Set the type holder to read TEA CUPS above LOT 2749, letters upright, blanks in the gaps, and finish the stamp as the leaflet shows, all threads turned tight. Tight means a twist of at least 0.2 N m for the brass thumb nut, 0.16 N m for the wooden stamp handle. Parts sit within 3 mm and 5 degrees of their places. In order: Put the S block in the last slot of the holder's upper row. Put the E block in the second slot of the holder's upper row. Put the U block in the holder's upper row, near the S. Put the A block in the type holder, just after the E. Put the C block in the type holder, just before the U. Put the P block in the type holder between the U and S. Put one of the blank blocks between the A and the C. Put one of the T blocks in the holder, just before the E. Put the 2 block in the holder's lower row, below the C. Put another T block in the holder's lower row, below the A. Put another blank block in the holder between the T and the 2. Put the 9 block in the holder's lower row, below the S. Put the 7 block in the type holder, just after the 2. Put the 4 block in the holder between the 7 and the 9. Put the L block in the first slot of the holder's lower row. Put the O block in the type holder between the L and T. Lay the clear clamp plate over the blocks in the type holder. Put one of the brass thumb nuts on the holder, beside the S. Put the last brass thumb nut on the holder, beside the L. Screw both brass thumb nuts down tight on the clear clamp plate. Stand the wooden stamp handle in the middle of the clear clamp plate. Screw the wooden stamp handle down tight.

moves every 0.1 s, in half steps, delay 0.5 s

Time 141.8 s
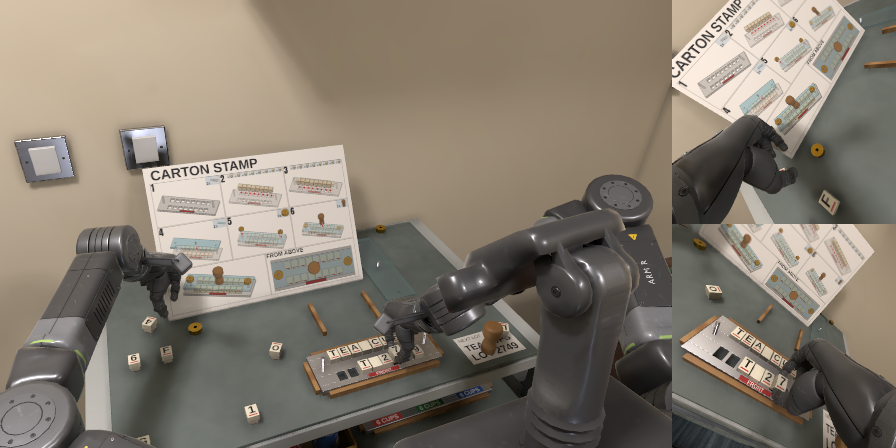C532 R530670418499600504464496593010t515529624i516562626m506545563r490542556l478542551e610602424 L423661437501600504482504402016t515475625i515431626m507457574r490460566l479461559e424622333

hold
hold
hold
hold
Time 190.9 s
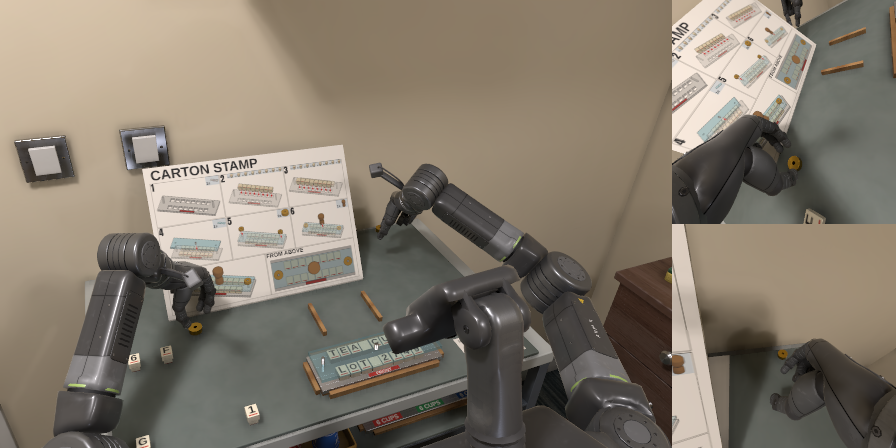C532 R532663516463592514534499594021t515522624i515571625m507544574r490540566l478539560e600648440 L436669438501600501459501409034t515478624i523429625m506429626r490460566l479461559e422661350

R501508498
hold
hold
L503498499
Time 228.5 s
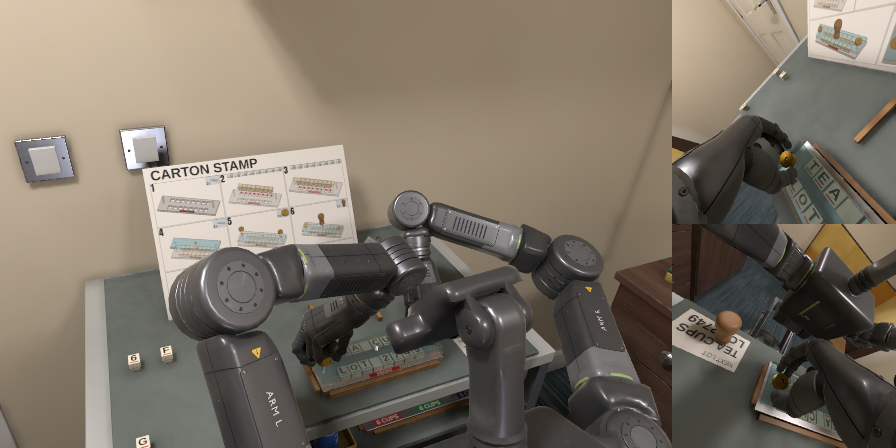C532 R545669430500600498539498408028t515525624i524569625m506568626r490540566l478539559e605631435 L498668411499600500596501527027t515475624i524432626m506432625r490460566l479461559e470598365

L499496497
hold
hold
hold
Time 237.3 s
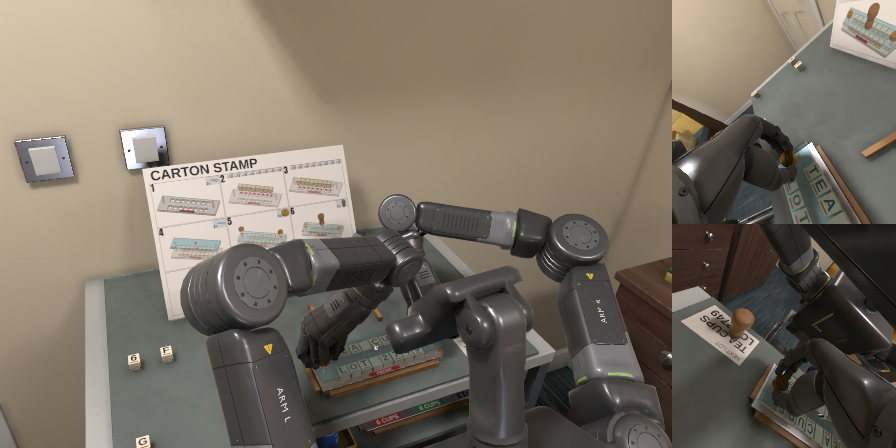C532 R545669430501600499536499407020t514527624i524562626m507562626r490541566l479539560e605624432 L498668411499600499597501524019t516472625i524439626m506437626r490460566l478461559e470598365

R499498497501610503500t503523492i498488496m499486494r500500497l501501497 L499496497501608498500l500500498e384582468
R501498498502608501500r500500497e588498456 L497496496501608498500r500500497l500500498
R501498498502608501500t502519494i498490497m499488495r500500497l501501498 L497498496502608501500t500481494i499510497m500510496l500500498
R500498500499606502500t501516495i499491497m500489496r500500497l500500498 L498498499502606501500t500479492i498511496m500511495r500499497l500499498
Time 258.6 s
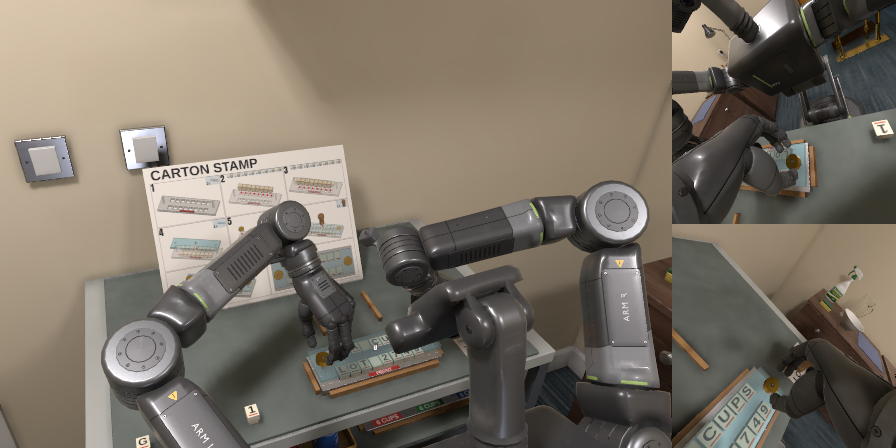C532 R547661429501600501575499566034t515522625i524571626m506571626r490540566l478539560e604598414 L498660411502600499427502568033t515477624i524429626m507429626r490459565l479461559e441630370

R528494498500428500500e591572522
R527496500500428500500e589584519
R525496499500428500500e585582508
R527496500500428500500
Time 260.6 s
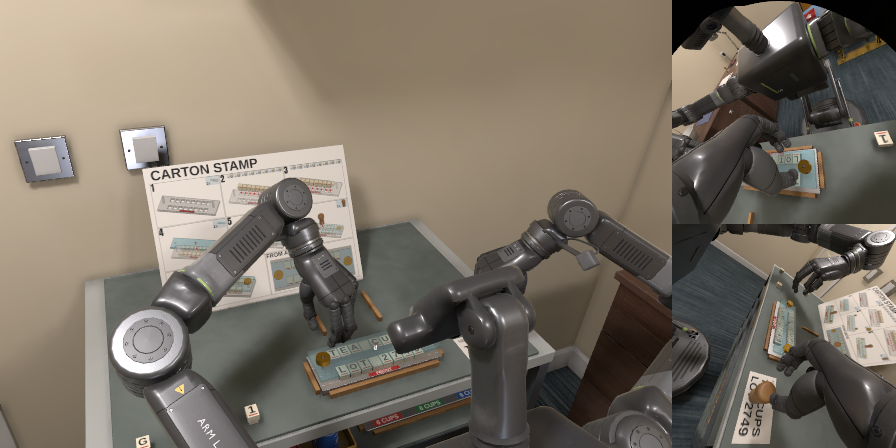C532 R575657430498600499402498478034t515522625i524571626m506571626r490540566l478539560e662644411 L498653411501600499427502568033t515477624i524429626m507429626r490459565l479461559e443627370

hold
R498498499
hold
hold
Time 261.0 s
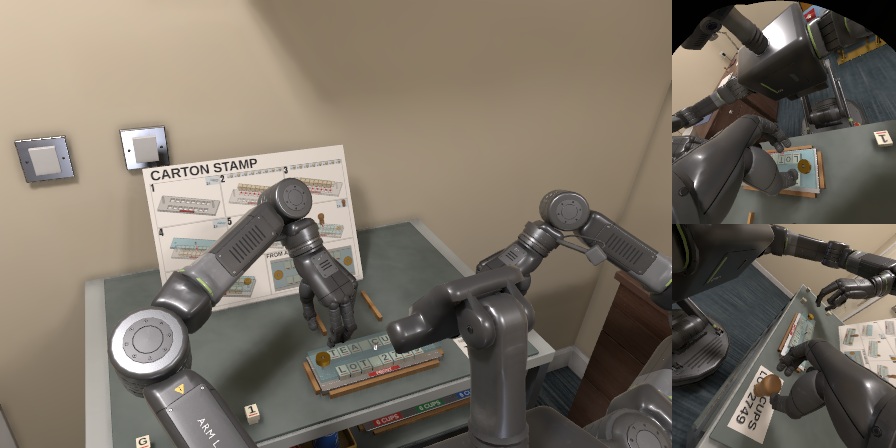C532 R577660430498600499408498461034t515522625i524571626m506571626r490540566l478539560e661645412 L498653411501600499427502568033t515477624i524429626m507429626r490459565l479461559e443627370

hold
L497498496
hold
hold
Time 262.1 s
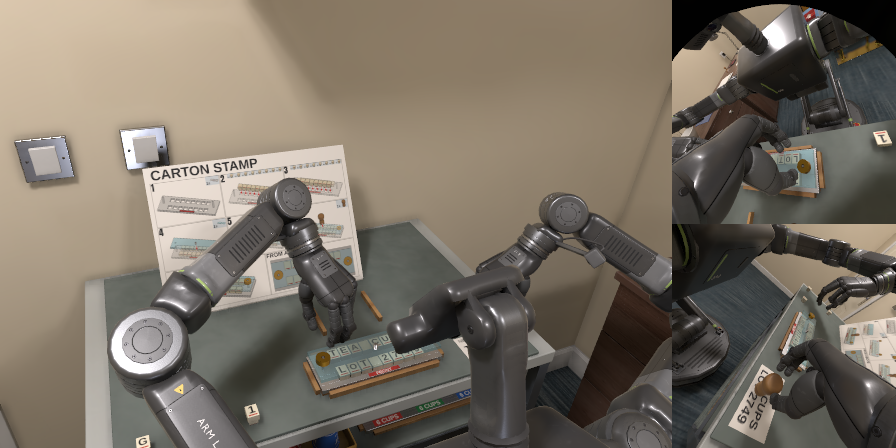C532 R577661430498600500408498461034t515522625i524571626m506571626r490540566l478539560e661646412 L498653411501600499427502568033t515477624i524429626m507429626r490459565l479461559e443627370

hold
hold
hold
Rt500505500i499496500m500496500
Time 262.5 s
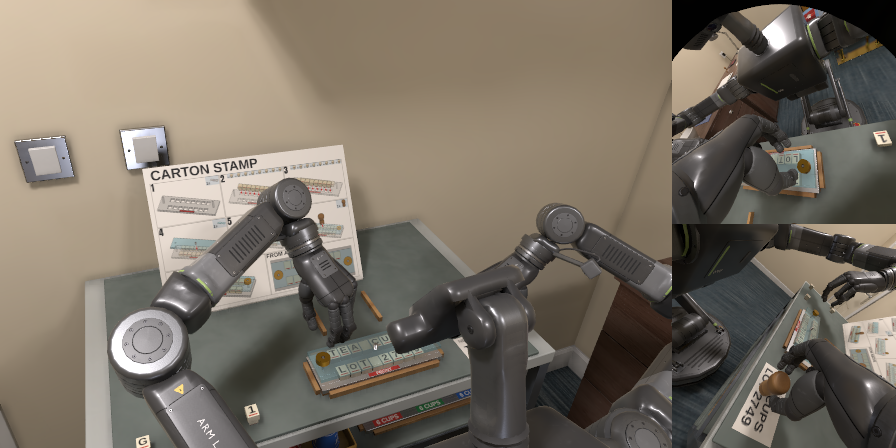C532 R577667430498600499408498461042t515519625i524575626m506575626r490540566l478539560e663648411 L498653411501600498427502568033t515477624i524429626m507429626r490459565l479461559e443627370

Rt500507500i499493500m500494500
hold
Rt500505500i500493500m500494500
Rt500500499i500498500m500494500
Rt500502499i500497499m500499499
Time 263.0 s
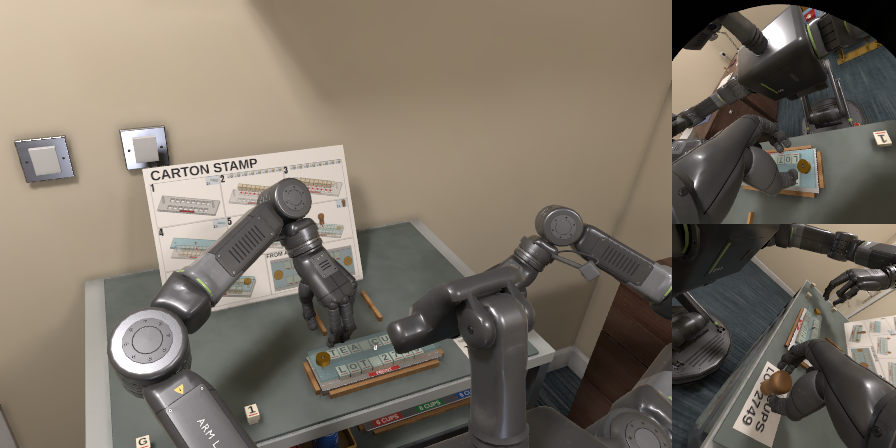C532 R577667430499600500408499461042t515519625i524575626m506575626r490540566l478539560e662648411 L498653411501600499427502568033t515477624i524429626m507429626r490459565l479461559e443627370

Rt501510498i500495498m500497498r500500499l501500499
Rt502518496i499492498m500495497r500500497l501500497
R499496497t502522494i499490497m500492497
R499484497r500500497 L494500495500494500500
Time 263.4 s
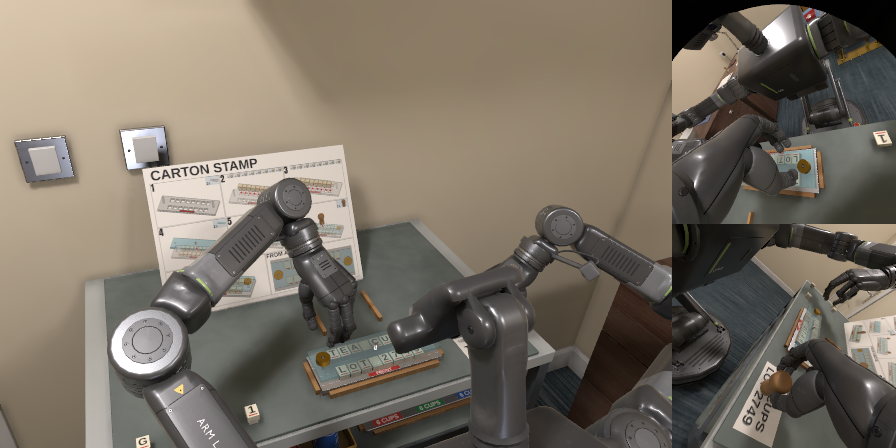C532 R577667430499600500408499461031t515524625i523569626m506570626r490540566l478539560e662648411 L498653411501600499427502568033t515477624i524429626m507429626r490459565l479461559e443627370

R497468496500498500500t502519495r500500497l501501497e491484509 L486500491500486500500
R483446494500492500500i498489497e473472518 L476500486502472501500
R462434491500482500500r500500497e454458535 L467500482502458501500
R425442486500462500500r500500497l500500498 L456502476500444500500
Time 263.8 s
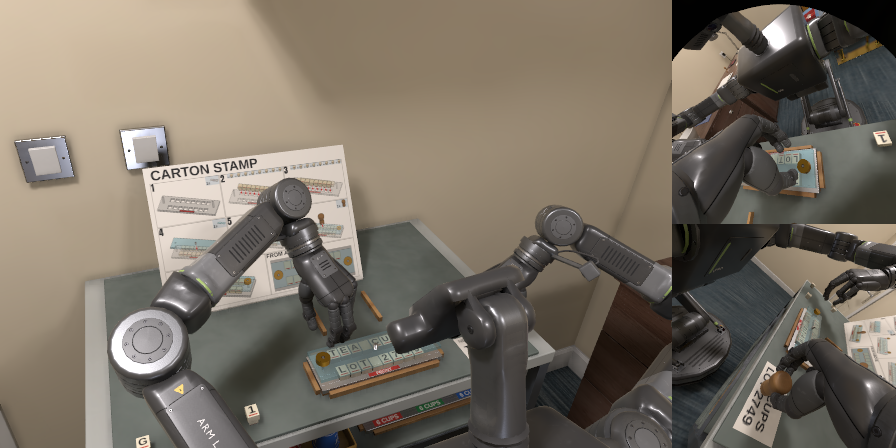C532 R577667430499600500408499461029t515525624i524568626m507568625r490540564l479539558e662648411 L498653411501600498427502568033t515477624i524429626m507429626r490459565l479461559e443627370

R388458479500444500500 L449502473500436500500
R367472476500434500500r500501497l500500498e352456581 L443502470502432501500e447506403
R362478473500430500500e333460568 L443502470502430501500e453508399
R369480472500434500500e328468548 L448500470500432500500e462512404
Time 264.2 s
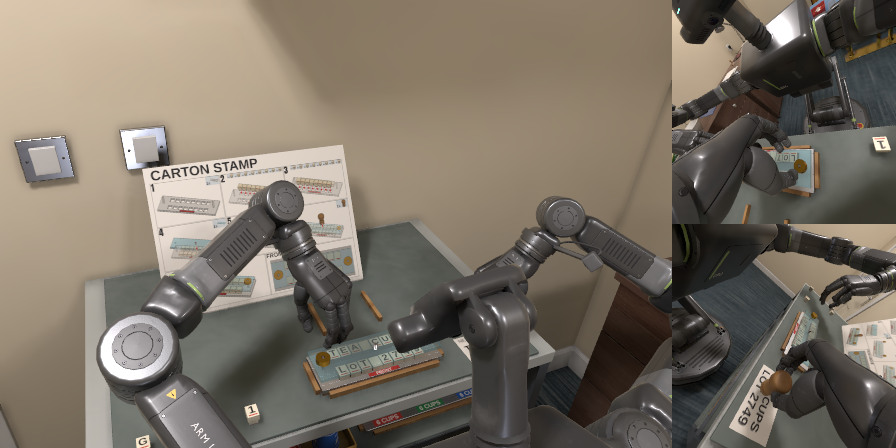C532 R575659429499600499410498457028t515525624i524568625m507568625r490540561l479540555e657642416 L495654409501600499417501556033t515477624i524429626m507429626r490459565l479461559e436627362

R373482474500434500500r500501499l500501499e323476530 L451500472500434500500e469516409
R392488479502444501500e345484512 L460500476502444501500e478518427
R414494480502456501500e374492499 L469500481502454501500e486514442
R448504488500472500500m499492497r499501499l500501499e420500495 L479500488500468500500e492512463
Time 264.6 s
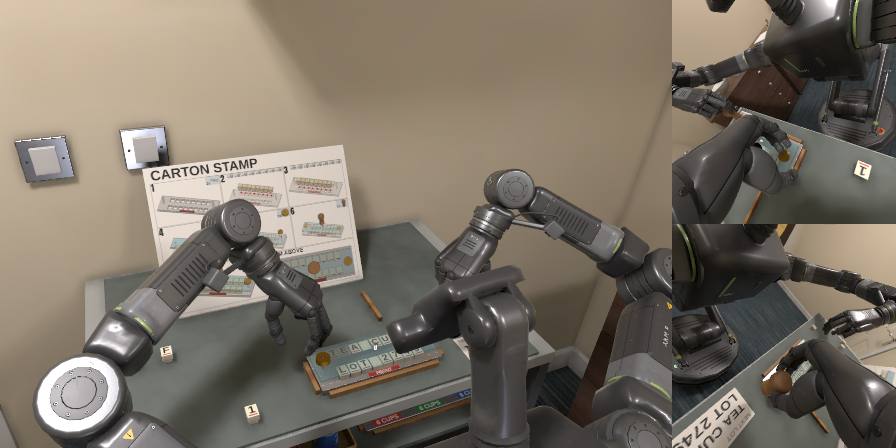C532 R551651425499600499435498424028t515525624i524568625m507568625r490540558l479540553e628633431 L483655404500600500401500512033t515477624i524429626m507429626r490459565l479461559e425629343

R478508496500486500500 L490498493500482500500e496506480
R496506500 L499498497499492502500e499500493
R503502499501500503500
hold
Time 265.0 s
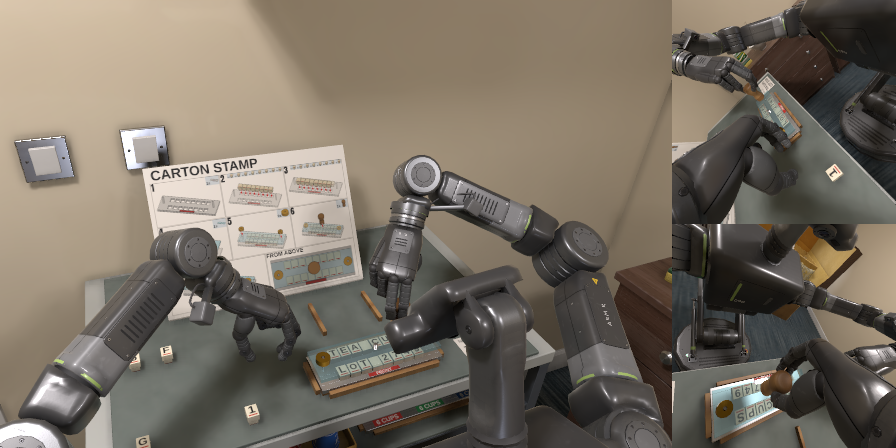C532 R525648421500600499474499403028t515525624i524568625m507568625r490541557l478541551e595629434 L473655399500600500405500468033t515477624i524429626m507429626r490459565l479461559e420632326

hold
L501498498
hold
hold
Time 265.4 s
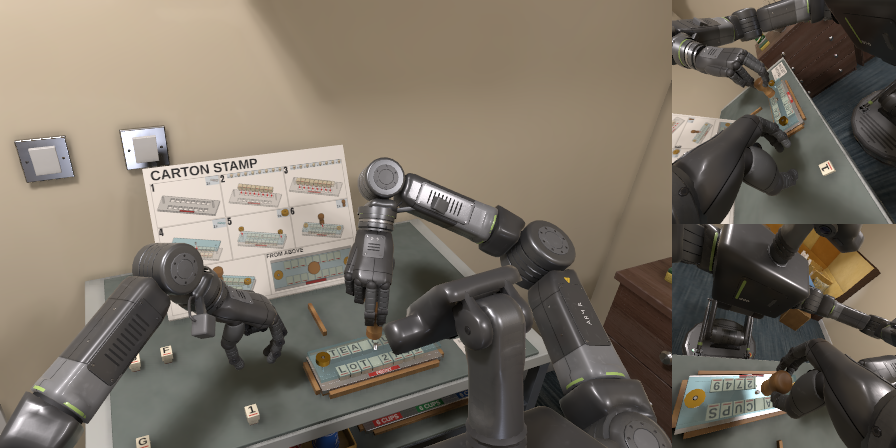C532 R520649420500600498484498401028t515525624i524568625m506568625r490542556l478542551e591629434 L471655398500600500410500456033t515477624i524429626m507429626r490459565l479461559e419633323

R504498500 L504496500
hold
R504498500
hold
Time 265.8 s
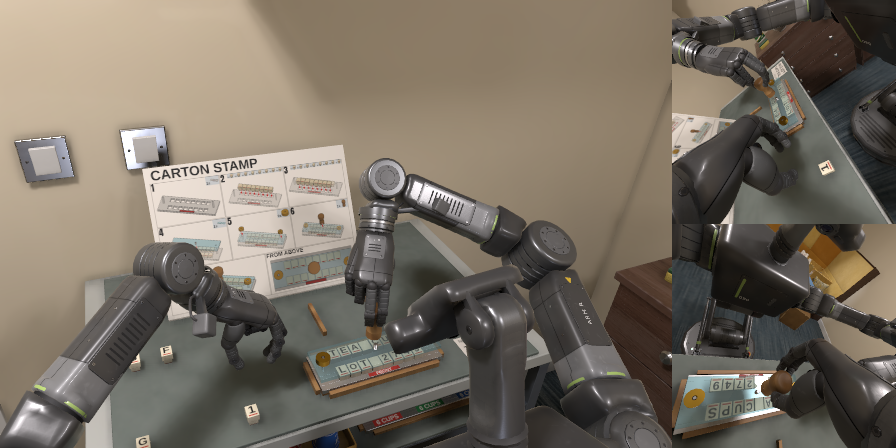C532 R520650420500600499483499401028t515525624i524568625m506568625r490542556l478542551e591629434 L471656397500600500410500456033t515477624i524429626m507429626r490459565l479461559e419633323

L504498497
R504498500501500498500
R506500501502500496500
R508504502503500495500
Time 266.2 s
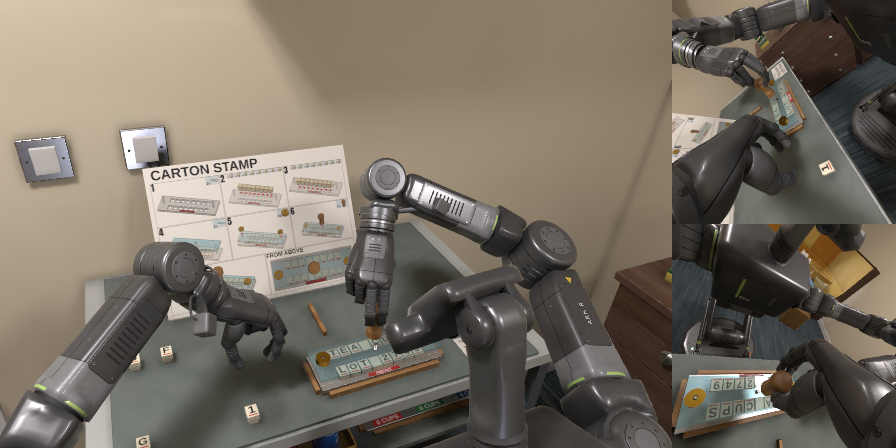C532 R520650420500600499483499401028t515525624i524568625m506568625r490542556l478542551e591629434 L471655398500600500410500456033t515477624i524429626m507429626r490459565l479461559e419633323

R506508501
R504510500
R504510500
R503508499500500500500
R503510499
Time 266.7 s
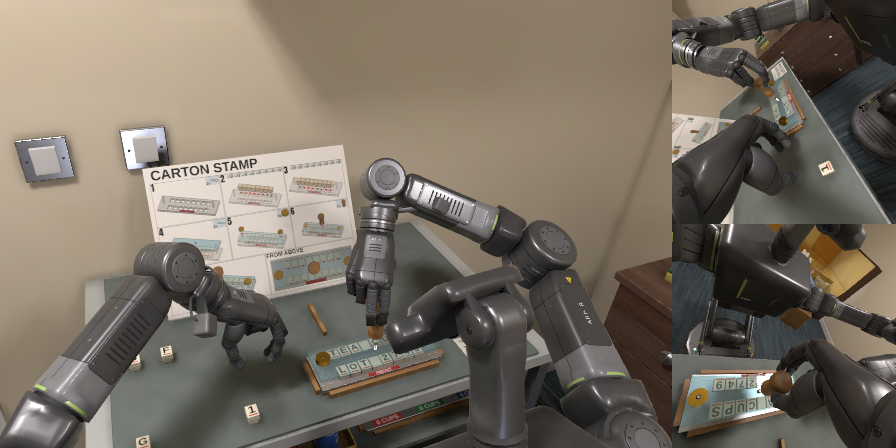C532 R521650420502600500483500401028t515525624i524568625m506568625r490542556l478542551e591629434 L471655397500600500410500456033t515477624i524429626m507429626r490459565l479461559e419633323

R503510499
R503510499
R503510499
R503510499
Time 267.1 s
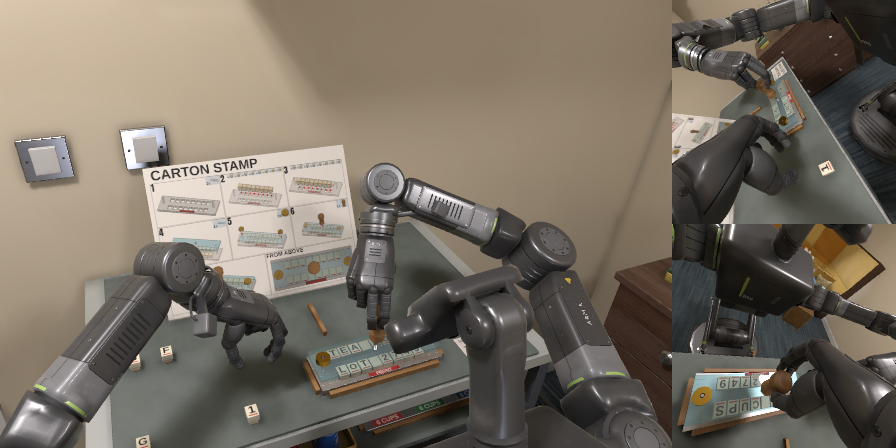C532 R522652421503600500483500401028t515525624i524568625m506568625r490542556l478542551e591630435 L471655397500600500410500456033t515477624i524429626m507429626r490459565l479461559e419633323

R503508499
R503508499
R503508499
hold
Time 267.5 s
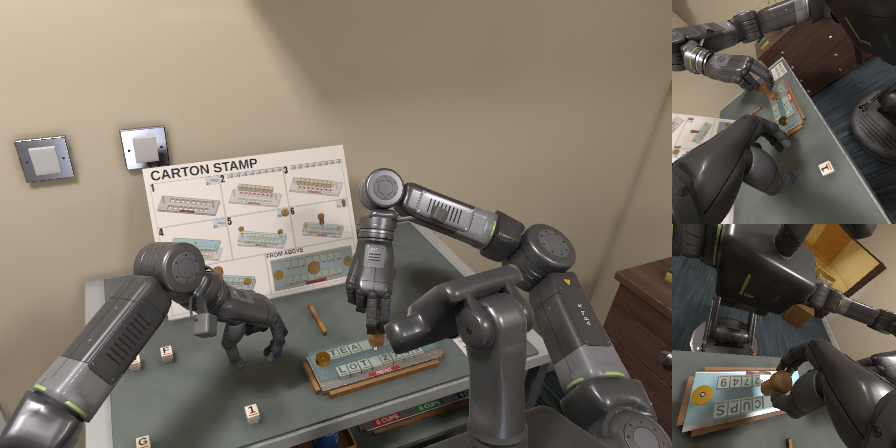C532 R521655421503600500483500401028t515525624i524568625m506568625r490542556l478542551e592632435 L471655397500600500410500456033t515477624i524429626m507429626r490459565l479461559e419633323

R503500499
R503498499
hold
hold
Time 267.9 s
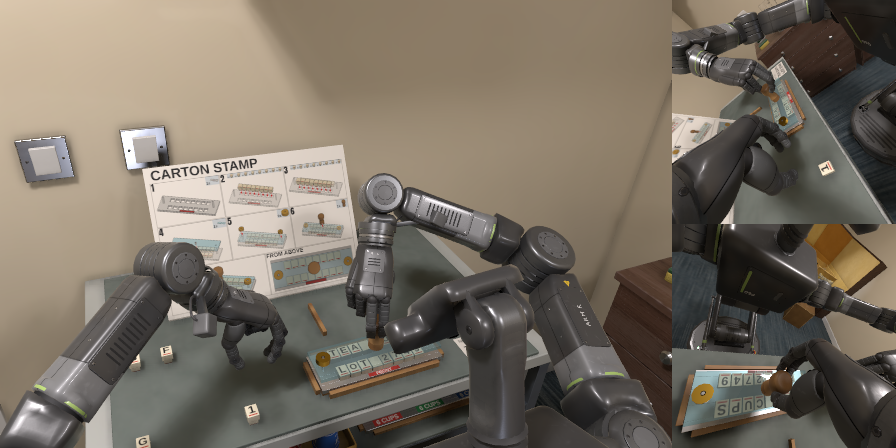C532 R521658421503600500484500401028t515525624i524568625m506568625r490542556l478542551e592633436 L471655397500600500410500456033t515477624i524429626m507429626r490459565l479461559e419633323

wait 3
R504496500498508504500t502522494i498487497m500491498r500501500
R507496499499524506500t502524493i498486496m500490497
R507496499499560506500
R505496498501596503500t504524492m500489496e594484494
R504496497500612500500
R503496499499614502500e596458471
R503496499499612502500
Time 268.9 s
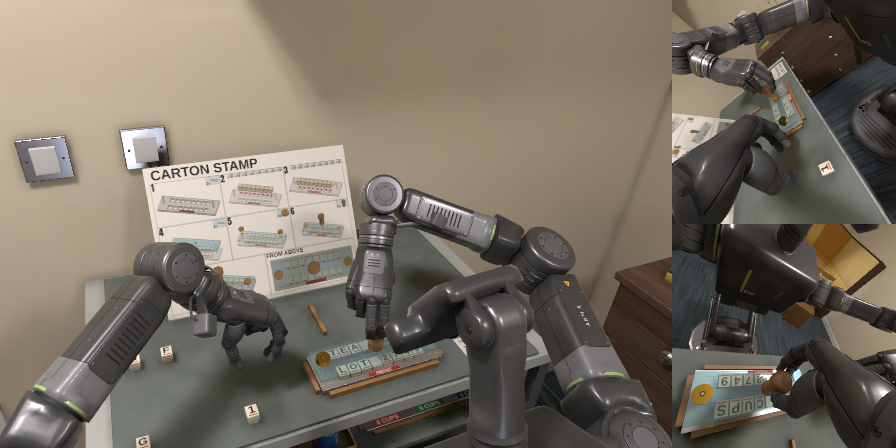C532 R522657421501600499479499402028t514525624i523568626m506568625r490542556l478542551e595634436 L471656397500600500410500456033t515477624i524429626m507429626r490459565l479461559e419633323

R503496499501608503500
R501496498502604501500e541426449
R501496498502600501500
R501496498502596501500e494412439
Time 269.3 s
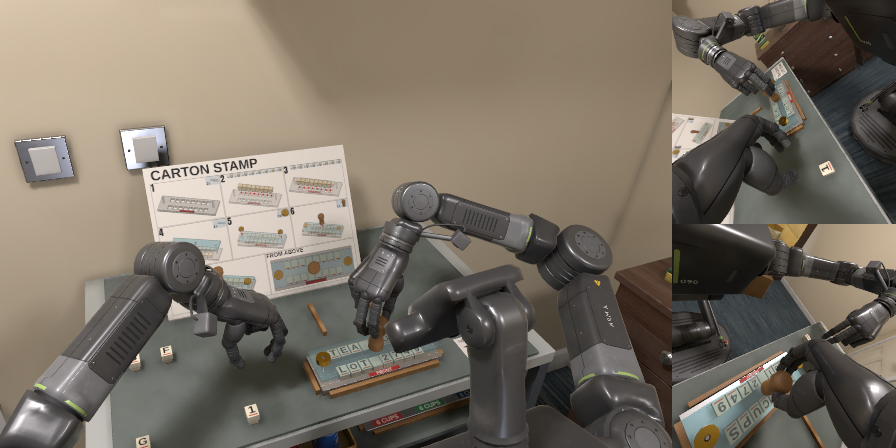C532 R522658420500600499422500437028t514526624i523568625m506568625r490543556l478542551e615628433 L471655397500600500410500456033t515477624i524429626m507429626r490459565l479461559e419632323

R501496498499598502500
R501496498500602500500e449426449
R501498498500608500500e425458481
R500498500502614501500e402494515
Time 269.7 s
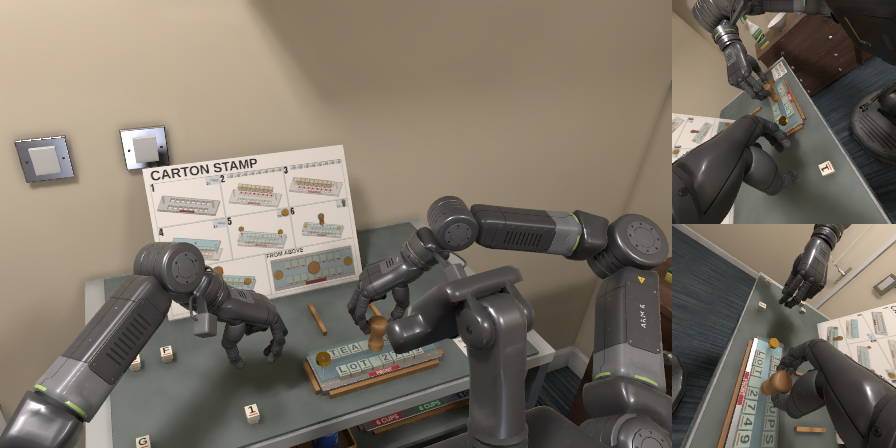C532 R522658420499600500401499510027t514526624i524568625m507568625r490543556l478542551e624613423 L471655397500600500410500456033t515477624i524429626m507429626r490459565l479461559e419633323

R500496500500616500500e386516529
R500496500500616500500
R502498501500616500500
R503496499501616498500t505525492
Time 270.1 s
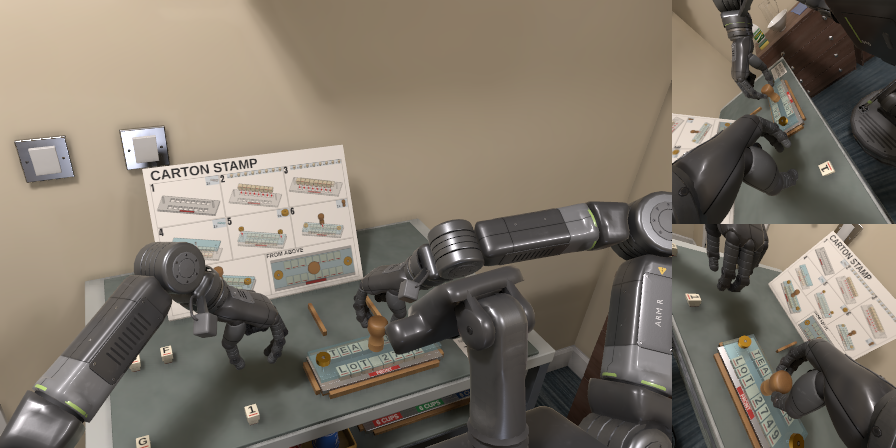C532 R522658420499600501433499574027t514526624i524568625m507568625r490543556l478542551e615599413 L471655397500600500410500456033t515477624i524429626m507429626r490459565l479461559e419633323

R503498499499618497500e405488463
R502496501498606499500
R502496501500564500500
hold
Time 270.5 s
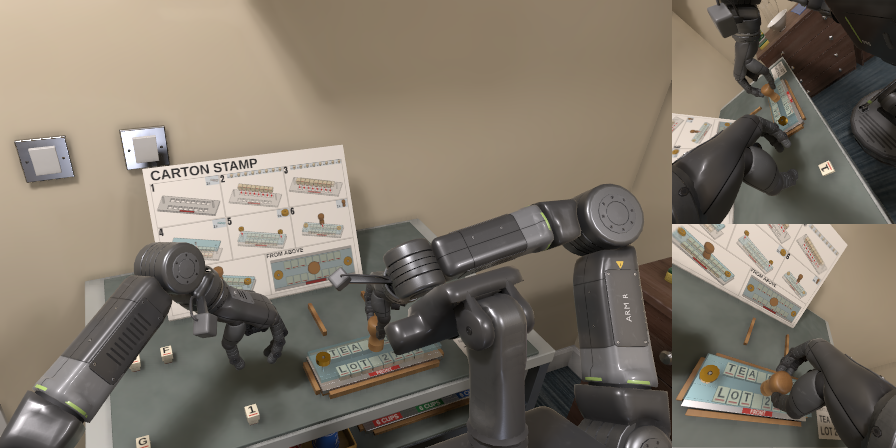C532 R521658421499600502510498599028t514525624i523567625m507568625r490543556l478542551e593598414 L471656398500600500410500456033t515477624i524429626m507429626r490459565l479461559e419633323

hold
hold
R503498499500500500500t506525492
hold
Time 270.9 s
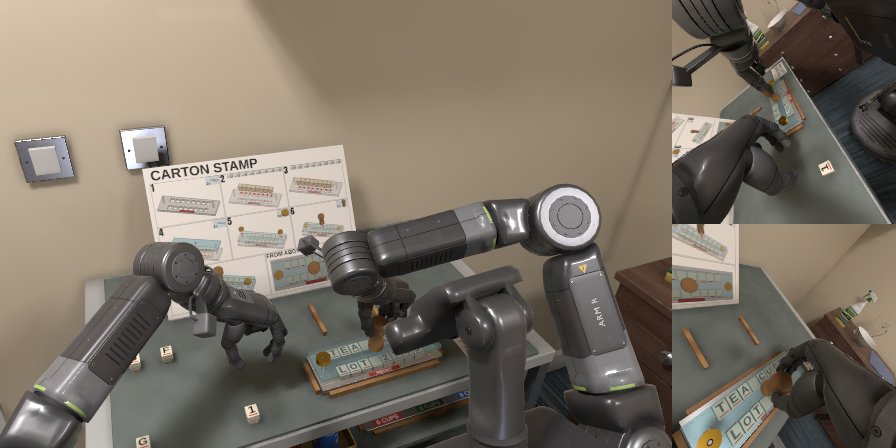C532 R521658421501600502577498564028t514525624i523567625m507568625r490543556l478542551e578597408 L471655397500600500410500456033t515477624i524429626m507429626r490459565l479461559e420632323

hold
hold
R503496499497496501500t505520494i499490497m499492497
R504496500496486500500t502508498i500496499m500497499
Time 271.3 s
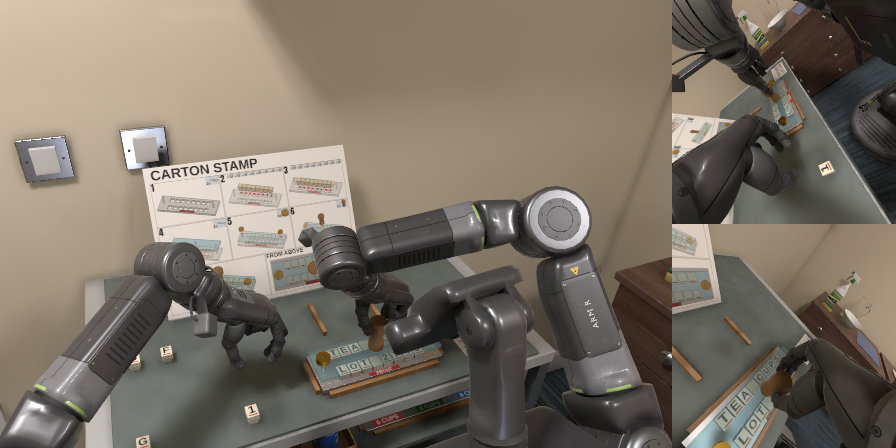C532 R521658421501600502580497560028t514525624i523567625m506568625r490543556l478542551e577597408 L471655397500600500410500456033t515477624i524429626m507429626r490459565l479461559e419632323

R504496500496448500500t500499500i500501500m500501500
R503496499496408500500t499499500
R503498499497388501500t499499500i500502500m500502500e582508533
R503498499499384502500t499499500i500503500m500503500
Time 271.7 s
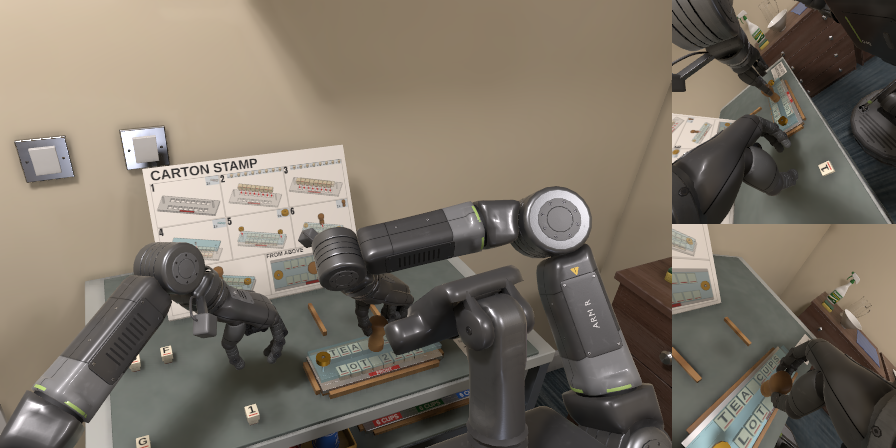C532 R521658421501600502579498561028t515525624i523567625m506568625r490543556l478542551e578597408 L471655397500600500410500456033t515477624i524429626m507429626r490459565l479461559e419633323

R504498497499384502500t499499500i500503500
R504500497499382502500e603554550
R503500499499382502500
R504498497499382502500
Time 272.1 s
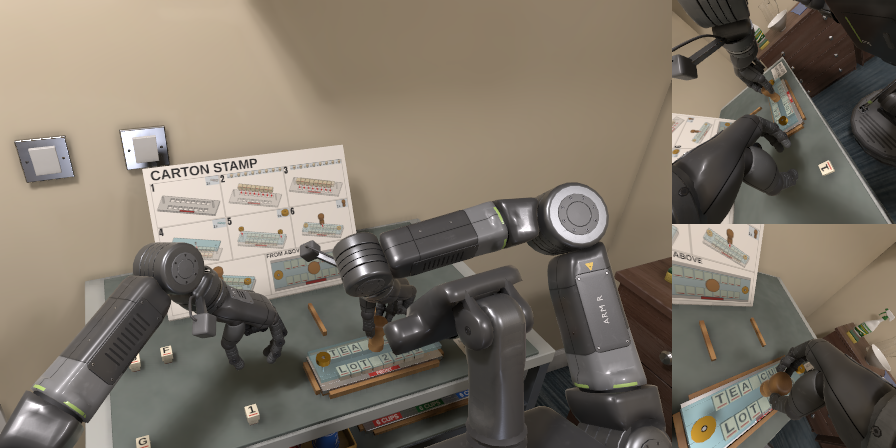C532 R521657421501600501534499594032t515522624i524568625m506569625r490543556l478542551e589598413 L471655397500600500410500456033t515477624i524429626m507429626r490459565l479461559e419632323

R504500500499388502500e576586541
R504500500499392502500r500499502l500499503
R503498499499394502500i500501500r500498506
R500498500499396502500r500499505l501498506
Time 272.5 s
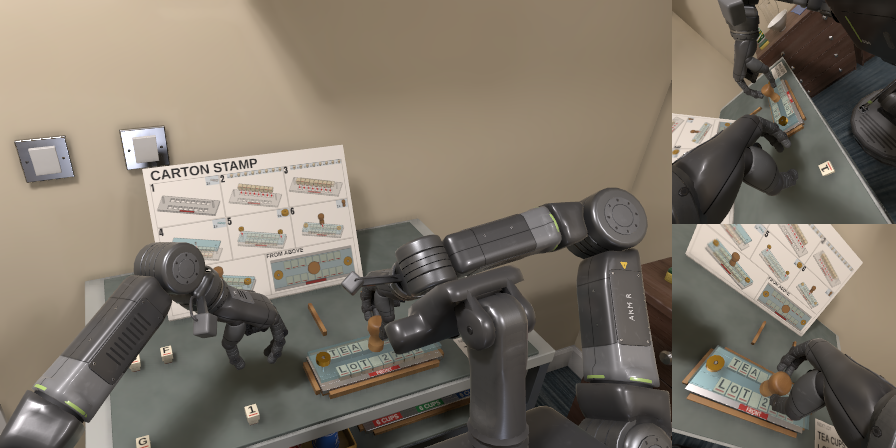C532 R521657421500600501461499592036t515521624i524571625m506572625r490543556l478542551e605604420 L471655398500600500410500456033t515477624i524429626m507429626r490459565l479461559e419632323

R500498500497394501500t500501500r500499503
R501498498497392501500r500500502l500500503e454562531
R503498499497388501500r500500502l500500502
R501498498499386502500r500500502l500500502e414538521
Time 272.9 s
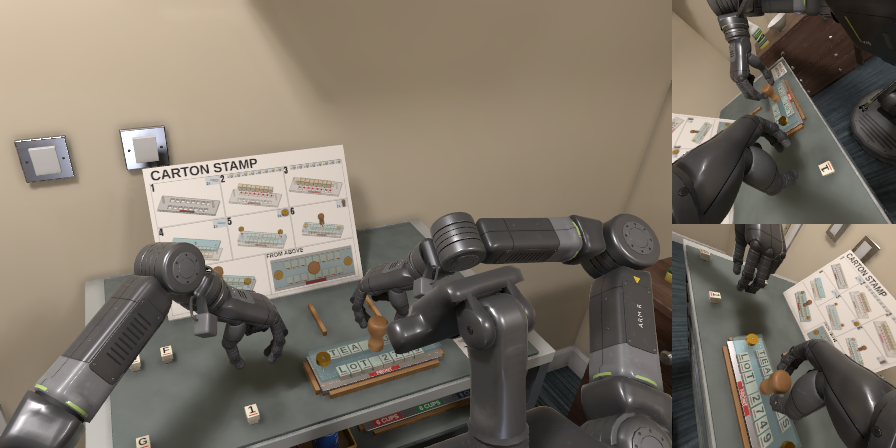C532 R522657421499600501406499534036t514521624i524571625m506572625r490542557l478541552e620621429 L471655398500600500410500456033t515477624i524429626m507429626r490459565l479461559e419633323

R501500498499382502500r500500502l501499502
R501498498500382500500r500500502e387514503
R501500498500394500500r500500502
R501498498500414500500l500500501
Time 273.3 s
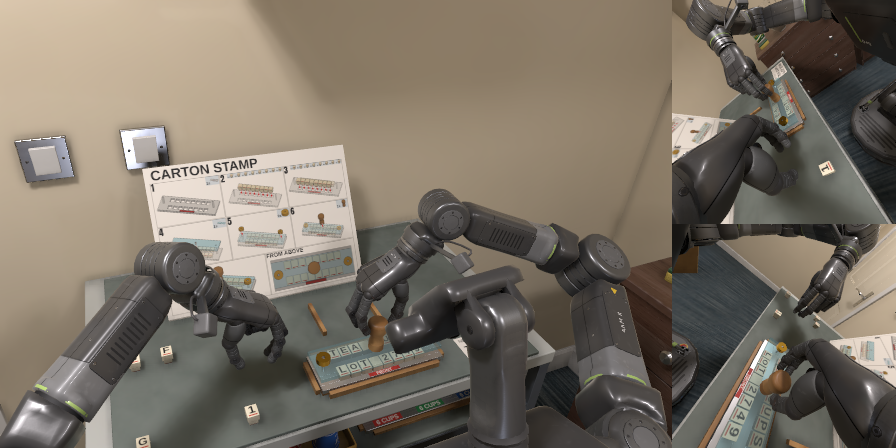C532 R522657421499600499414499449036t515522624i524572625m506572625r490541562l478540557e613638437 L471655398500600500410500456033t515477624i524429626m507429626r490459565l479461559e419633323

R504498497501426498500r500499501e439472484
R504498497501436498500e466428474
R503496499501462498500e485432477
hold
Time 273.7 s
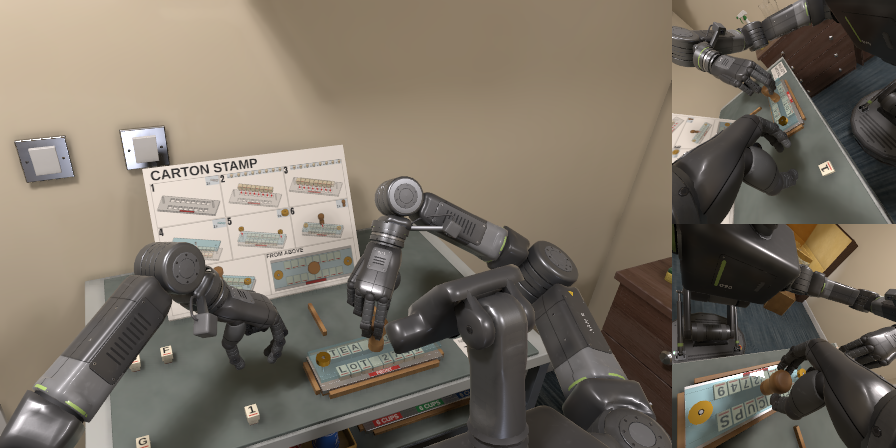C532 R522657421499600498479498402035t515522624i524572625m506572625r490541565l479539559e592642438 L471656398500600500410500456033t515477624i524429626m507429626r490459565l479461559e419633323

R504500500502498501500
hold
R503498499
Rt500503500i500497500m500497500
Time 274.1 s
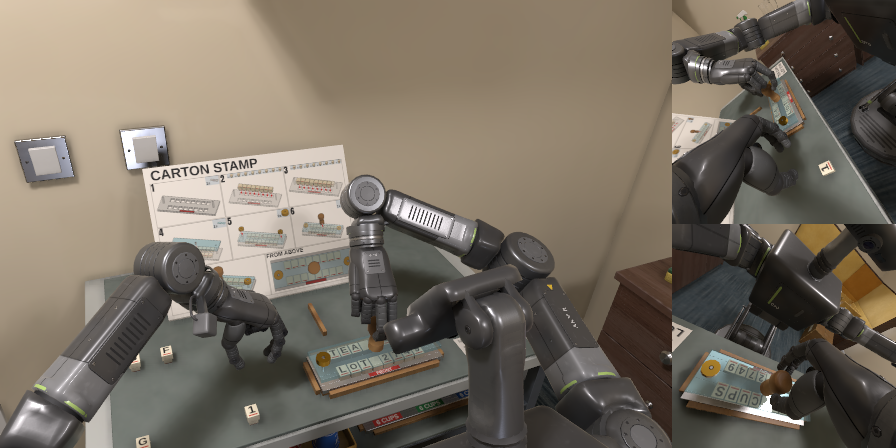C532 R522657421500600497523497403035t515522624i524572625m506572625r490540566l478539560e583632434 L471655397500600500410500456033t515477624i524429626m507429626r490459565l479461559e419632323

R501498498500502500500t500505500i500495500m500495500
R501498498500506500500i500495500m500495500
R503498499500512500500t501500500i500499500m500499500
R503498499500524500500t501509498i499496499m500496498r500500499l500500499
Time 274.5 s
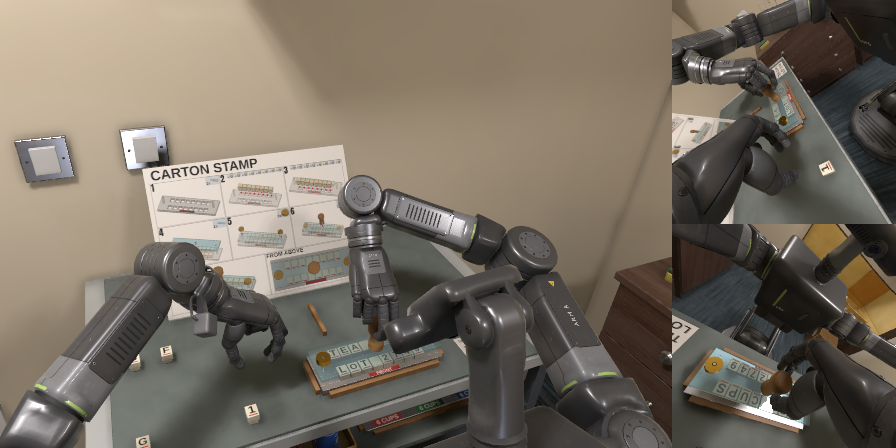C532 R522657421500600498524498403035t515522624i524572625m506572625r490540566l478539560e584632434 L471656398500600500410500456033t515477624i524429626m507429626r490459565l479461559e419633323

R503498499500560500500t502518495i499492498m500492497r500500497l501500497e554498508
R503498499500594500500t502525492i498488496m499488495
R504498500500612500500r500500497e608484501
R505498498500616500500t503523493i498487497m500488496r500500497l501501497
